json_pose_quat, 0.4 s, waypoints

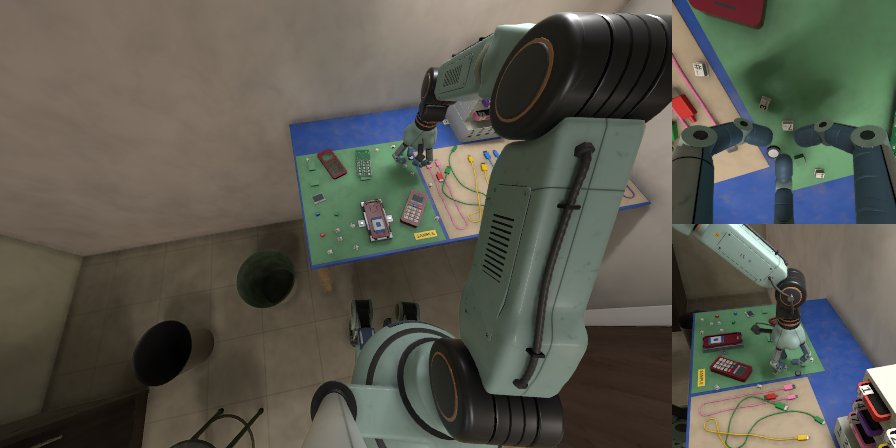R 538 -3 28, -1 0 -100, 61 79 0, 25, tips 0 -21 133, 17 10 132, -18 10 132. Base. Camera 35 213 619, 41 2 -91, 5 -100 0
{"arm": {"position": [0.538, -0.003, 0.028], "rotation": [0.006, -0.323, -0.946, -0.001], "gripper": 0.025, "thumb": [0.000, -0.021, 0.133], "index": [0.017, 0.010, 0.132], "middle": [-0.018, 0.010, 0.132]}, "base": [0.000, 0.000, 0.000]}

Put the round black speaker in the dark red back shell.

{"arm": {"position": [0.573, -0.022, 0.016], "rotation": [0.000, -0.273, -0.962, 0.001], "gripper": 0.026, "index": [0.018, 0.010, 0.132], "middle": [-0.018, 0.010, 0.133]}}
